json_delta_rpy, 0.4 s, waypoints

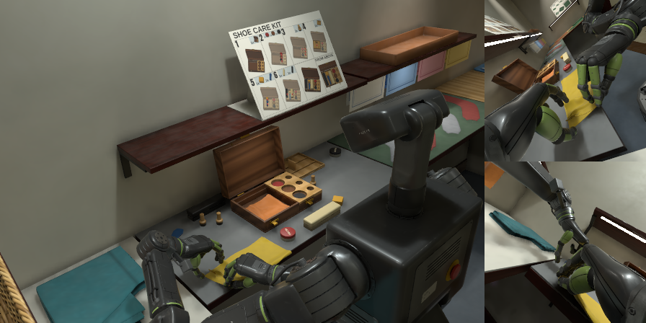R 428 151 34, 63 32 -70, 64 29 71, 0, tips 14 36 125, 24 46 124, 6 49 126, -10 43 56, -22 42 51. L 497 162 50, 1 -27 -96, -6 96 -27, 52, tips 15 -13 124, 24 -81 125, 6 -80 125, -10 -40 66, -22 -39 60. Base. Camera -331 658 913, 69 -54 -48, -64 -77 -6

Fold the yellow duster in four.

{"right": {"position": {"x": 1.4, "y": -4.5, "z": 19.8}, "rotation": {"roll": 3.4, "pitch": 1.0, "yaw": -1.9}, "thumb": {"thumb_x": 2.0, "thumb_y": 13.4, "thumb_z": -4.0}, "index": {"index_x": -2.0, "index_y": -4.8, "index_z": -1.9}, "middle": {"middle_x": -0.9, "middle_y": -5.3, "middle_z": -3.2}, "ring": {"ring_x": -0.1, "ring_y": 0.1, "ring_z": -0.2}, "little": {"little_x": 0.3, "little_y": 0.0, "little_z": 0.2}}, "left": {"position": {"x": -7.8, "y": 15.7, "z": -0.8}, "rotation": {"roll": -13.9, "pitch": -1.1, "yaw": 3.0}, "grip": 0.55, "thumb": {"thumb_x": 0.0, "thumb_y": 0.5, "thumb_z": 0.2}, "index": {"index_x": 0.1, "index_y": -0.3, "index_z": 0.0}, "middle": {"middle_x": 0.1, "middle_y": 0.6, "middle_z": -0.1}, "ring": {"ring_x": 0.0, "ring_y": 0.4, "ring_z": -0.6}, "little": {"little_x": 0.2, "little_y": 0.0, "little_z": 0.1}}, "base": {"forward": 0.0, "left": 0.1, "turn_left": 0.0}}
